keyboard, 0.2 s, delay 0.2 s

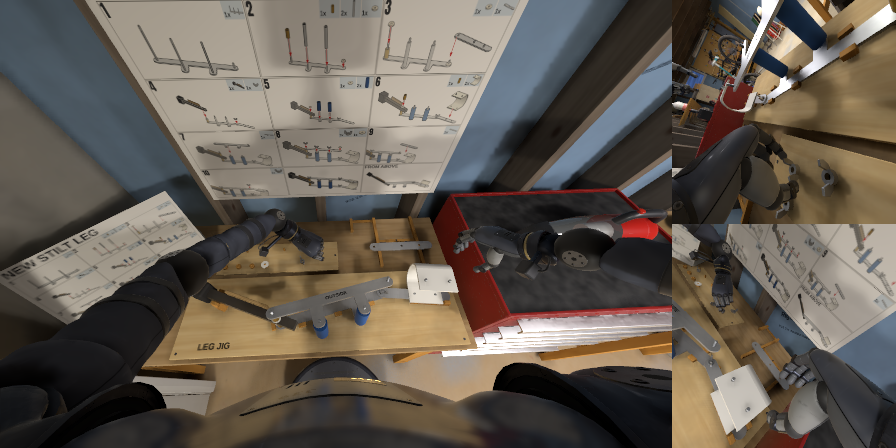R 347 526 276, -9 100 -2, -46 -3 89, 48, tips 15 15 124, 21 78 126, 4 78 125, -12 79 122, -28 81 110. L -75 747 408, 22 94 26, -81 3 59, 20, tips 15 -23 124, 15 -72 125, 6 -43 66, -10 -40 58, -21 -40 53. Base. Camera 776, 0 81 59, 100 0 0

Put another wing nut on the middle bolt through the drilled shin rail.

R> x1 L> d3 r31 s27 q4 x15 middle 0 -1 -1 ring -1 -1 0
